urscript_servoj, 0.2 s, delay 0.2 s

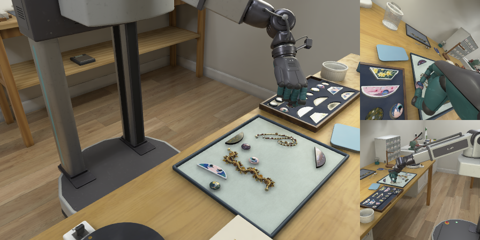R joints -26 71 96 -41 -56 79, 645 183 810, 3 -2 -100, 82 -57 4, 0, tips 18 32 104, 18 63 104, 7 32 71, -8 29 65, -17 31 57. Torso joints 697. Base. Camera 989 -553 1234, -63 57 -53, 67 74 0
servoj([-0.4501, 1.2334, 0.096, -0.7134, -0.9854, 1.3864])
rq_move(254)
set_thumb([0.018, 0.032, 0.104])
set_index([0.018, 0.063, 0.104])
set_middle([0.007, 0.032, 0.071])
set_ring([-0.008, 0.029, 0.065])
set_little([-0.017, 0.031, 0.057])
set_torso([0.697])
set_base([0.000, 0.000, 0.0000])

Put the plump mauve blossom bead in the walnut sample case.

servoj([-0.6152, 1.2339, 0.110, -0.7161, -1.0377, 1.4653])
rq_move(255)
set_thumb([0.018, 0.037, 0.101])
set_index([0.019, 0.057, 0.102])
set_ring([-0.008, 0.029, 0.064])
set_little([-0.017, 0.031, 0.058])
set_base([0.000, 0.000, -0.0001])
